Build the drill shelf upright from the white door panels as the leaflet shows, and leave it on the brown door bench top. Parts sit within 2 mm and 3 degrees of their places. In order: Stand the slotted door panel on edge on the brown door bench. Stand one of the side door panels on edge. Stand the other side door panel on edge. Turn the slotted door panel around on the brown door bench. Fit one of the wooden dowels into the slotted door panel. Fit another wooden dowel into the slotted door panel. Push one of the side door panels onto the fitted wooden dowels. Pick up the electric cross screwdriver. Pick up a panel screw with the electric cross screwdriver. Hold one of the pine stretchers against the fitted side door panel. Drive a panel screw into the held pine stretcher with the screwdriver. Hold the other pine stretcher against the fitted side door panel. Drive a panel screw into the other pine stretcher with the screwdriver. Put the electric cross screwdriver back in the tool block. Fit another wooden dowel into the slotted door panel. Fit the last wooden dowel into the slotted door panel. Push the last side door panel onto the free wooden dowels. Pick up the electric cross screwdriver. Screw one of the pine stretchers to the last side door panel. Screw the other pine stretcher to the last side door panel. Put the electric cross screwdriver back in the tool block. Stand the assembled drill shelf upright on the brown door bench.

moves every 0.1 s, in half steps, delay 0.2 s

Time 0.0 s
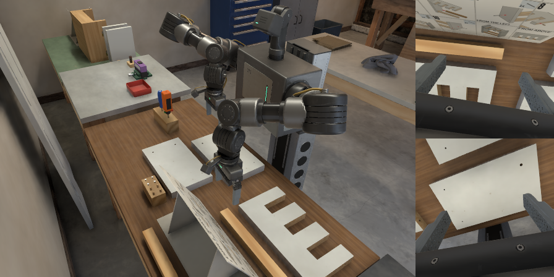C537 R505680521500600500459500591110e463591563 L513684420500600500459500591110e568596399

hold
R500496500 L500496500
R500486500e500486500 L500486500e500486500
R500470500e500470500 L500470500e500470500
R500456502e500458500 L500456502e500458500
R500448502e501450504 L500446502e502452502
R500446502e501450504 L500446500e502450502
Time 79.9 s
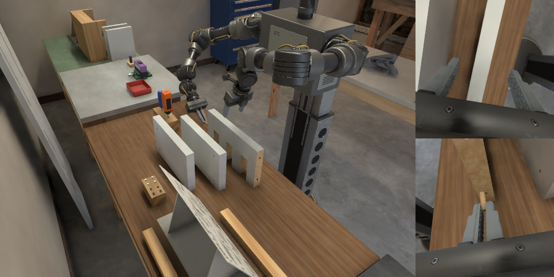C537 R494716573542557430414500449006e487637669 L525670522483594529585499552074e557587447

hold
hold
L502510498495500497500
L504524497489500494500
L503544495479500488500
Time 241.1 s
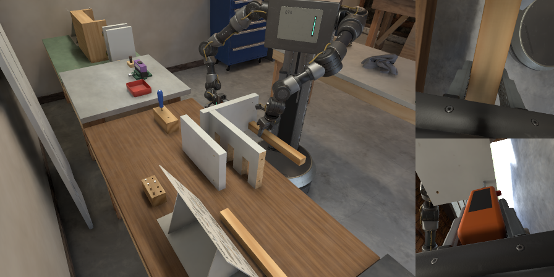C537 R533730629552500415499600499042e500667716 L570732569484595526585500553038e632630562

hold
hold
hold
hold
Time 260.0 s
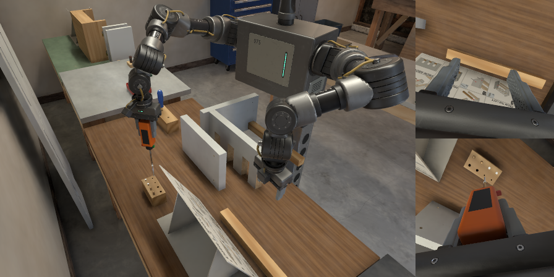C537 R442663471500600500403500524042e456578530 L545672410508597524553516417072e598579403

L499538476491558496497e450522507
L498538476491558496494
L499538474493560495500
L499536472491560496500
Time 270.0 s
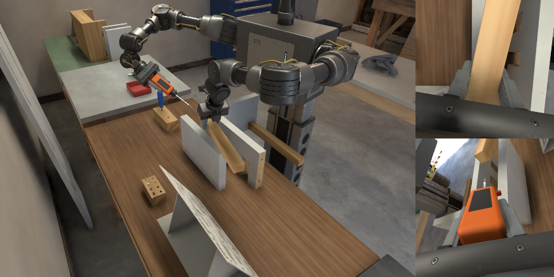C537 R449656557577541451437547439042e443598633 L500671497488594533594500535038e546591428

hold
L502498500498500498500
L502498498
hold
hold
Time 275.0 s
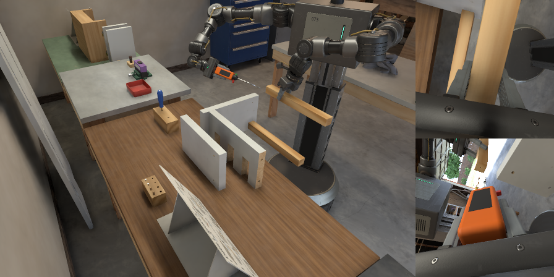C537 R525674631582511443462584461042e513613704 L589678570482594529585500553038e647596512

R493510518509514484500
R493508518509514482500
R493508518509514482500
R493506516509514482500
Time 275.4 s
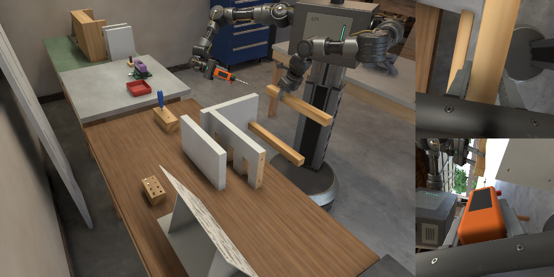C537 R523677634577506436468590470042e516617709 L589678570482594529585500553038e647596512

R495506515509514482500
R495506517508514480500
R492514520510516478500
R489534527513522471500
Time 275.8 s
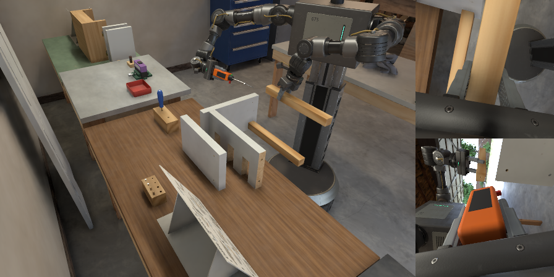C537 R521678638571501429477595479042e519622713 L589678570482594529585500553038e647596512

R486554531516524468500
R488572531515524471500e548574526
R490574522512518477500e539564513
R494562513507512484500e527550503
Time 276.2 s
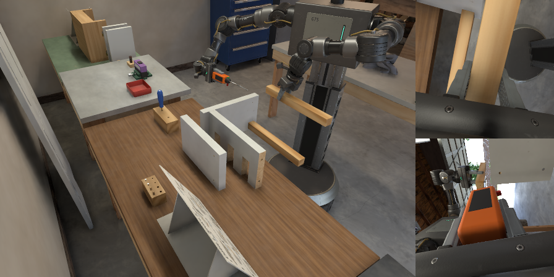C537 R519686643559496420494599490042e526633718 L589678570482594529585500553038e647596512

R497542505504506491500e516532497
R500520502
hold
hold
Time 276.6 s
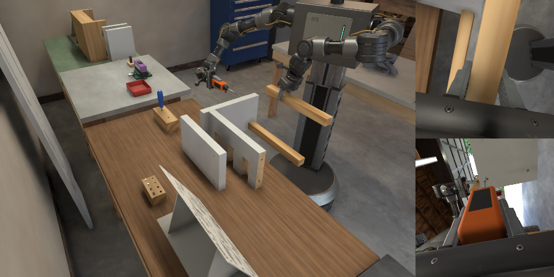C537 R517698646552494415503600495042e532644719 L589678570482594528585500553038e647596512

hold
R504498499 L495506497
R508498499 L485514495498502500500
R516498497498502500500 L472528493
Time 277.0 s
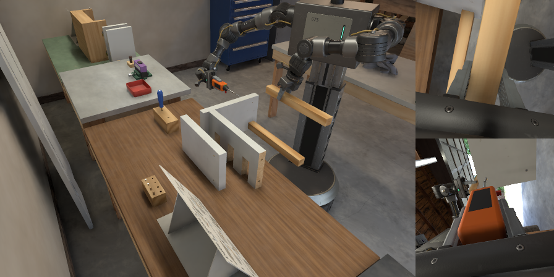C537 R517698646553494415503600495042e532644719 L589678570482594528585500553038e647596512

R520496496 L461536489
R522496496498502498500 L453548487498500500500
R522496496 L446552486
R520498496 L449550489496500501500
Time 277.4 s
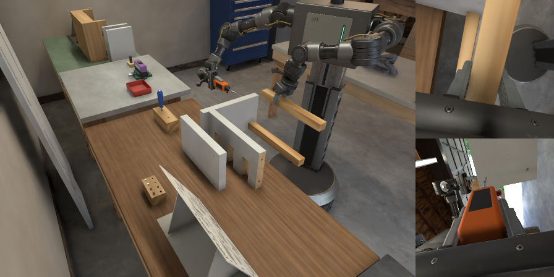C537 R520698646552494415503600495042e533643720 L583685569482594529585500552038e644600515

R514498497 L456544492496500501500
L467534498
L480524502
R502496500500502500500 L491514504498500500500
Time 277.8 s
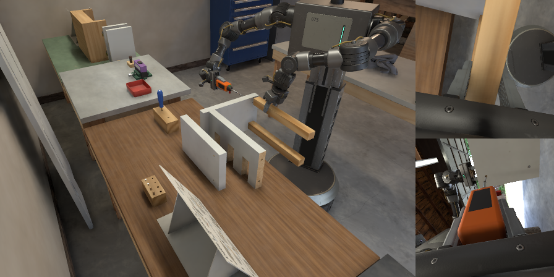C537 R523698645551493414503600494042e533642722 L573695567482594528586501552038e638607520

L497506505
L498500502
L500498500
hold
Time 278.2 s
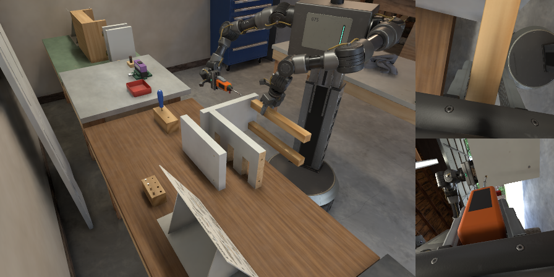C537 R524697645551494414503600495042e533642722 L570698568482594528586501552038e635610523

hold
R504498497 L500498502
R505500493498498500500 L499498504
R506500491 L499498506498500500500
R507498493 L499498506
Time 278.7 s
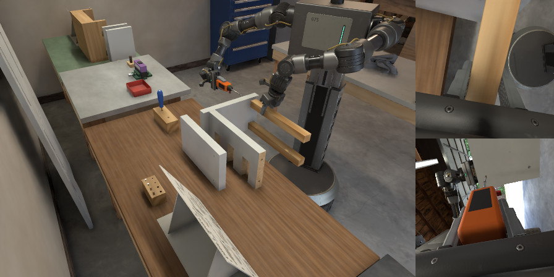C537 R524698645551494414503600495042e533642722 L570698568482594528586501552038e635610523

R505498495 L499498504e499494504
Le497492505
hold
hold
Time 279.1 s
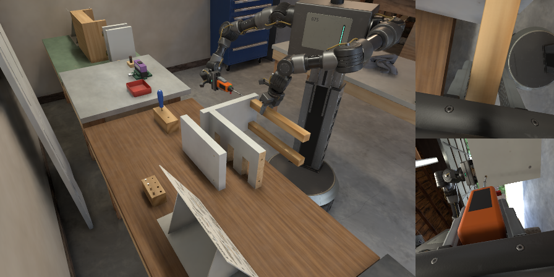C537 R525698643551493414503600494042e533642721 L570698569481594528586502552038e635610524

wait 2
R502498500
R504498497
R505498495
R505498495
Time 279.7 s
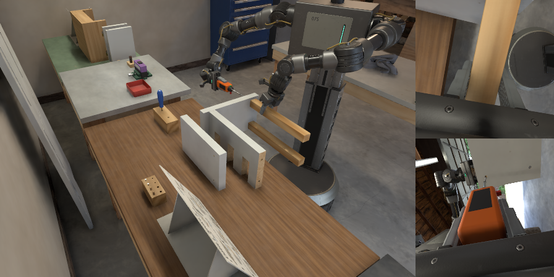C537 R525698643551493414503600494042e533642721 L570698569481594528586502552038e634610524

R505498493502500500500
R505498493
R507496493
R507496495500500500500
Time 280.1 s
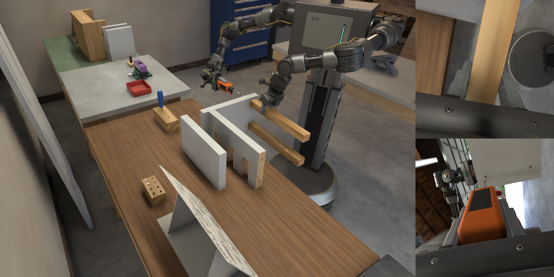C537 R525698642551494414503600495042e532641721 L570698569481594528586502552038e634610524

R507496493
R507494493502500502500
R507492493
R505492493504500501500
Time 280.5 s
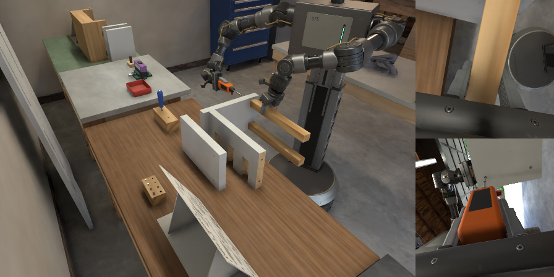C537 R527697640551495414503600495042e531640721 L570698569481594528586502552038e634610524

R505494493502500502500
R505494493503500504500
R507492493502500502500
R507492493502500502500
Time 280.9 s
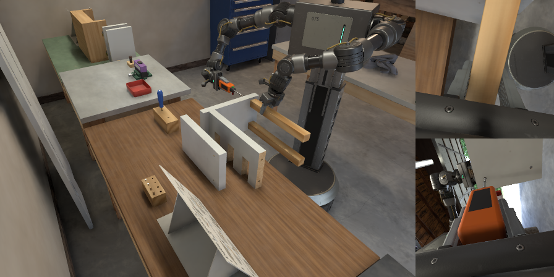C537 R527696638551497414502600498042e530637720 L570698569481594528586502552038e634610524

R507494493502500502500
R505496493
R505498493
R505498493
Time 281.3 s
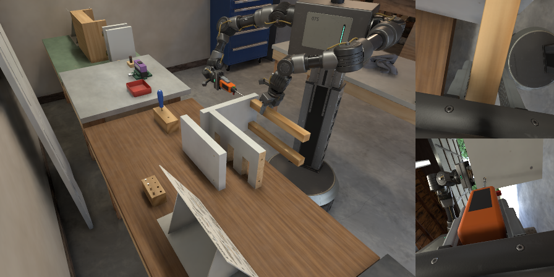C537 R529695637551500414500600500042e528634720 L570698569481594528586502552038e634610524

R503498495
R502498498
R502498500
hold
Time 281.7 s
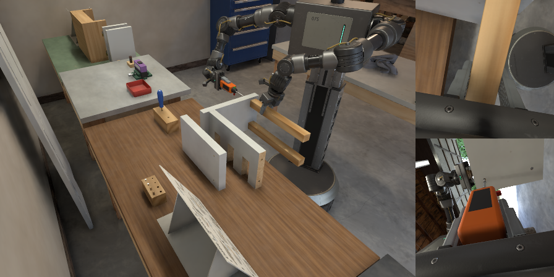C537 R529695635551500414500600500042e528634720 L570698569481594528586502552038e634610524

hold
R502498500 L501498504
R504498497 L499498504
R505498493 L498498509
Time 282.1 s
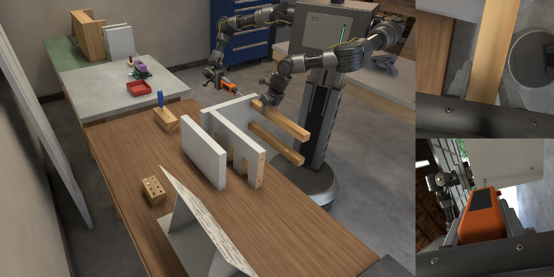C537 R529695635551500414500600500042e528634720 L570698569481594528586502552038e634610524

R505498493 L494498511
R505500493 L492498514
R507500493 L493498516
R508498490 L491498518
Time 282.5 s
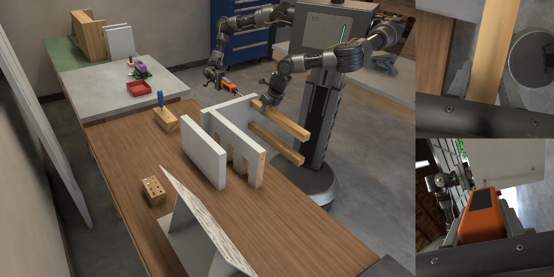C537 R530695634551501414500600501042e528634720 L569698569481594528585502552038e634610524

R508498488 L489498518
hold
L490498520
hold
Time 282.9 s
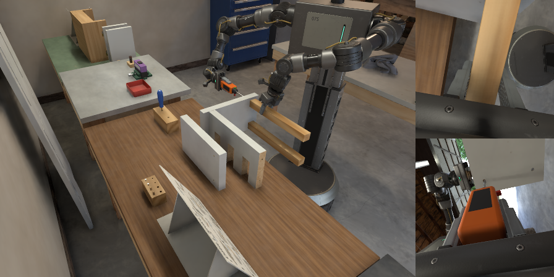C537 R530695634551501414500600500042e528634720 L569698569482595526585502552038e633609525

hold
hold
R512496488
R513496483
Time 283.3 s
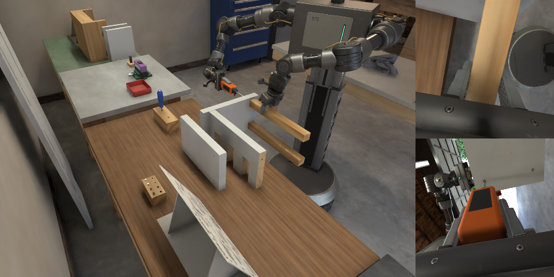C537 R530695634551501414499600500042e528634720 L569698569482595526585502552038e633609525

R515496483
R515498481
hold
R515496481
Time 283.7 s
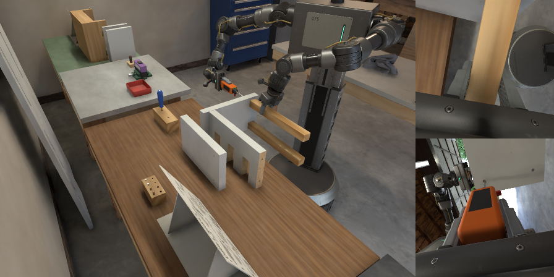C537 R530695633551501414499600500042e528634720 L569698569482595526585501552038e633609525

R515496481
R517496481
hold
R515496481
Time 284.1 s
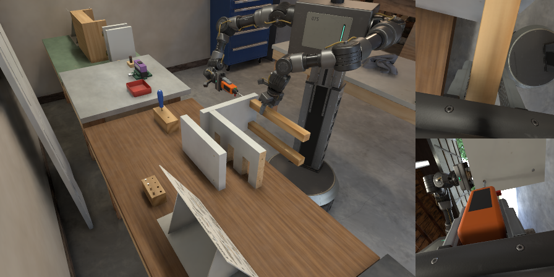C537 R531695633551500414499600500042e528634719 L569698569483595526585501552038e633609525

R515496481
R515496481
R517496481
hold
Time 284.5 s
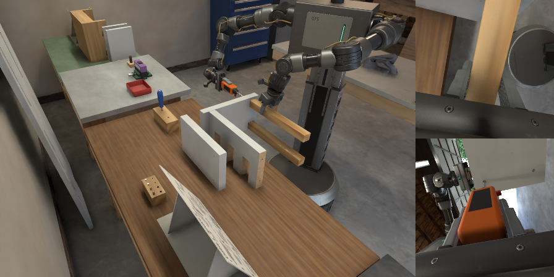C537 R531695632551500414499600500042e528634719 L569698569483595526585501552038e633609525

R515496481
R515496481
R517496481
R517496481
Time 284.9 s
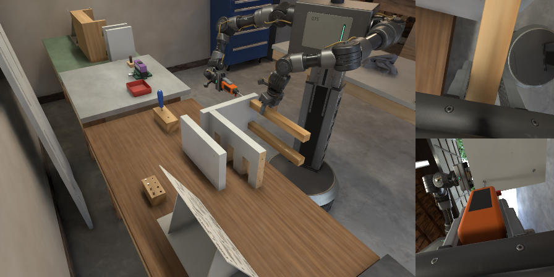C537 R531695632551500414499600500042e528634719 L569698569483595526585501552038e633609525

hold
R515496481
R517496481
hold
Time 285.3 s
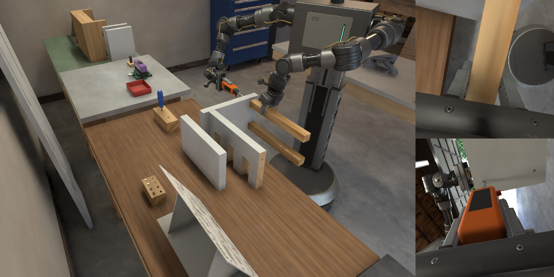C537 R531695632551501414499600500042e528634719 L569698569483595526585501552038e633609525

R517498481
hold
R517496481
R517496481
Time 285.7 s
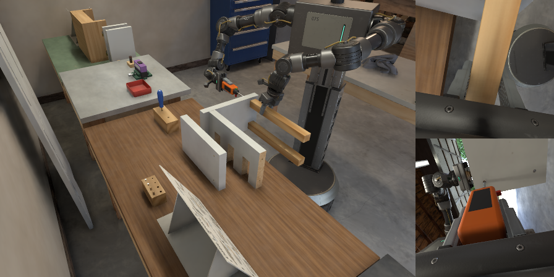C537 R532695631551500414499600500042e527634719 L570698569483595526585501552038e633609525

hold
hold
R517496481
hold
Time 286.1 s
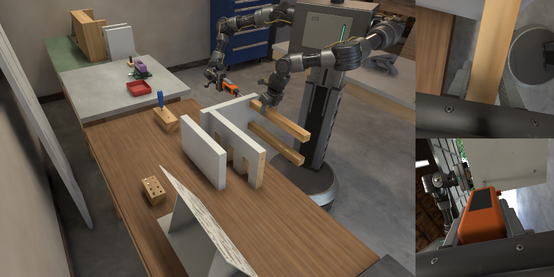C537 R532695631551500414499600500042e527634719 L570698569484595526585501552038e633609526

R516496479
hold
L488496525
hold
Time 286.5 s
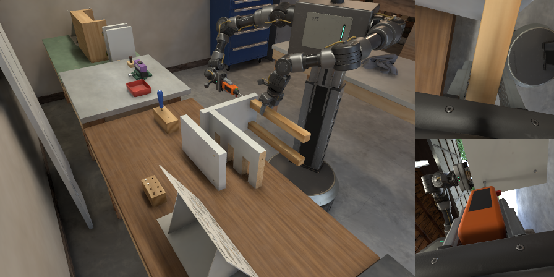C537 R532695631551500414498600500042e527634719 L570698568484595526585501552038e633609526

R517496481
R517496481
hold
R516496479
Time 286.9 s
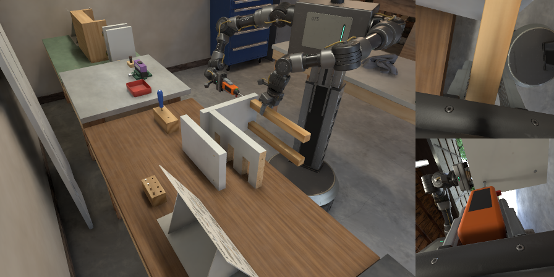C537 R532695630551500414498600500042e527634719 L570698569484595526585501552038e633609526

hold
hold
hold
R516496479
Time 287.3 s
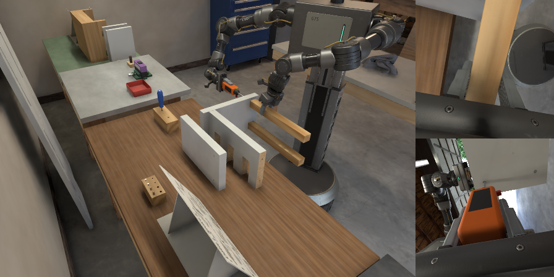C537 R532695630551500414498600499042e527634719 L570698569484595525585500552038e633609526

hold
R518496478
hold
hold
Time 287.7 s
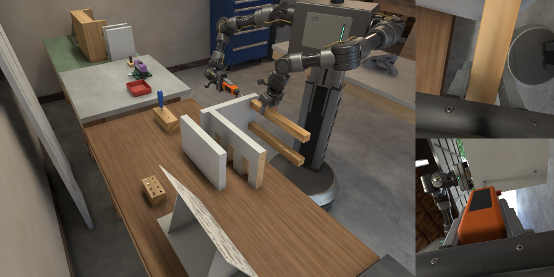C537 R532695630551500414498600499042e527634719 L570698569484595526585500552038e633609526

hold
hold
R515498481
R514498479
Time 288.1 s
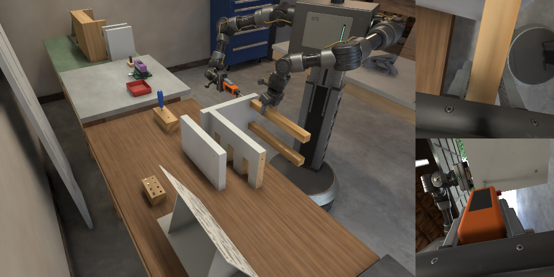C537 R533695629551500414498600499042e527635719 L570698568484595526585500552038e633609526

hold
hold
hold
R514498479
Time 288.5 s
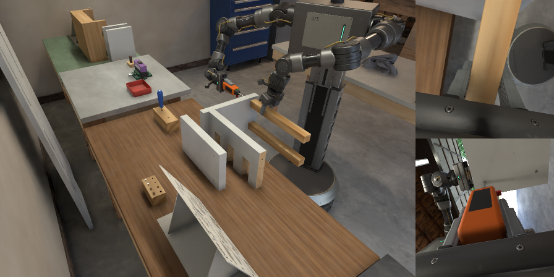C537 R533695629551500414499600499042e527635718 L570698568484595526585500552038e633609526

R516498479
hold
hold
hold
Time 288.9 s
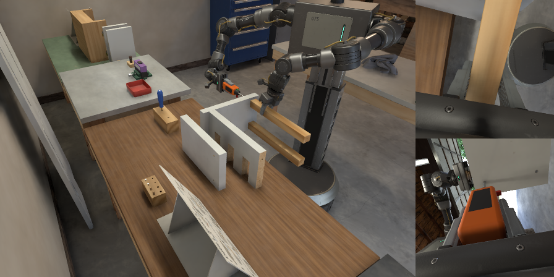C537 R533695629551500414498600499042e527635718 L570698569484595526585500552038e633609526

hold
hold
R516498479
hold
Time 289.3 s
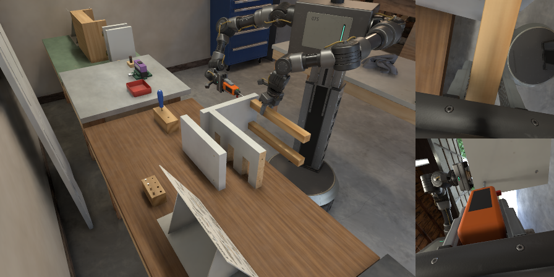C537 R533695629551500414498600499042e527635718 L570698569484595526585500552038e633609526

hold
hold
hold
hold
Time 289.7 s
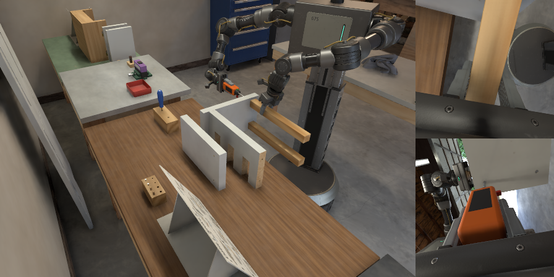C537 R533695629551500414498600499042e527635718 L570698569484595526585500552038e633609526

R516496477
hold
hold
hold
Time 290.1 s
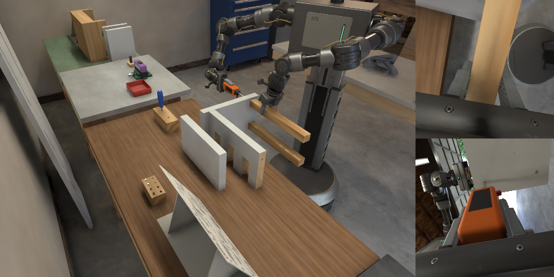C537 R533695629551500414498600498042e527635718 L570698569485595525585500552038e632609526

R516498479 L489496518
R514498479 L491496516
R511498482504500497500 L494496511
R507498484 L497496507
R504500491 L499496504
R498500500502502500500 L500496502
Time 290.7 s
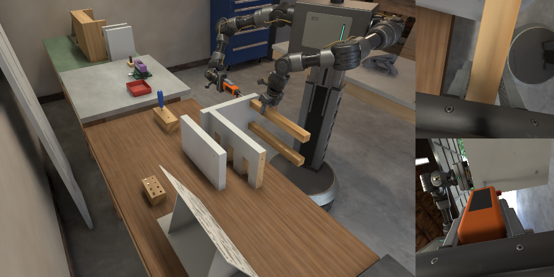C537 R533695629552500414498600498042e527635718 L570698569485595525585500552038e633609526

R490500514
R481500526
R476500535
R480498536
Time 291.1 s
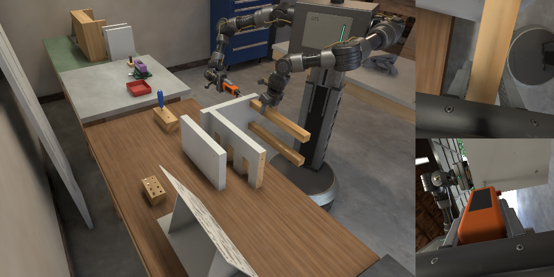C537 R533696629552499415498600498042e527635718 L570698569484595527586500552038e633609525

R487498527
R491498518
hold
hold
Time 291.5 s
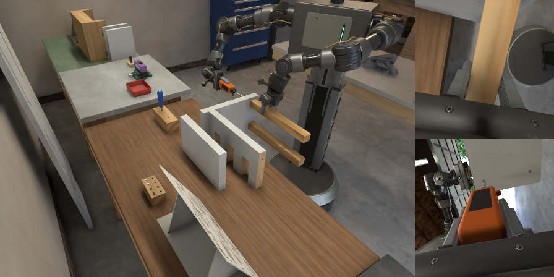C537 R528696636551501414498600500042e528634720 L570698569484595527586500552038e633609525

hold
R504496499495496507500 L500498500501500504500
R506494499492490514500 L498500500501500504515
R507492495488482523500 L498500500500500502500
